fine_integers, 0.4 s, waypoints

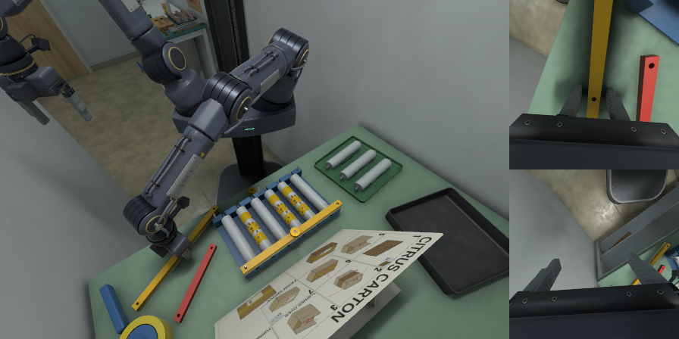R 341 -392 1129, 0 0 -100, 0 100 0, 110. L 582 -140 814, 0 0 -100, 53 85 1, 39. Base. Camera 810 135 1454, -63 -8 -78, -1 100 -9
34147,-39221,112901,2,-31397,-31,11000,58205,-13954,81369,8686,30163,93,3866,0,0,0

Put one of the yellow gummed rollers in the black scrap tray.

34147,-39209,112903,1,-31407,-16,11000,57804,-13130,88170,7944,30276,-52,3866,4,3,2
